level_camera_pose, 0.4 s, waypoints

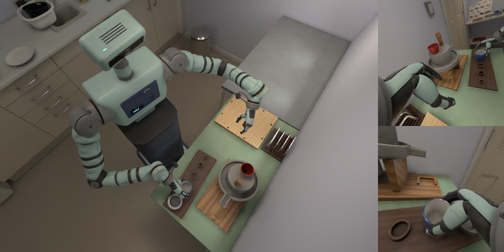R -54 1034 140, 51 84 17, 33 0 -94, 64, tips 13 2 105, 18 78 106, 3 79 105. L 229 855 409, -40 91 -8, -20 0 98, 34, tips 13 -7 104, 13 -71 105, 6 -36 62. Base. Camera 1876, -3 90 44, 100 4 0
R487759285551584517533500406064t500500500i500500500m500500500 L557714352460591492480500598034t500500500i500500500m500500500 B500500500

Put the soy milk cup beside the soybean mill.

R488753284551584517533500406049t501515500i500491501m500493500
